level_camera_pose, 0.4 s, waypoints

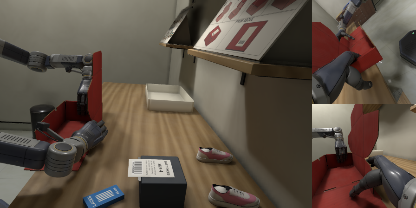R -227 354 680, -31 57 76, 56 -53 63, 96, tips 27 -12 122, 22 99 126, 4 106 125, -13 107 122, -28 105 102. L -320 346 933, 0 100 0, -10 0 99, 84, tips 15 -6 124, 21 -104 125, 4 -106 125, -13 -98 121, -28 -99 105. Base. Camera 1193, 3 30 95, 100 -9 0
R443589420469557576556447563096t500500500i500500500m500500500r500500500l500500500 L420586483500600500490500599084t500500500i500500500m500500500r500500500l500500500 B500500500

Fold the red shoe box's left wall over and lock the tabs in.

R443591420471560575559449563096t485495497i501492502 L420588481500600501496499600031t503459492i499527502m500515500r500503501l500495497
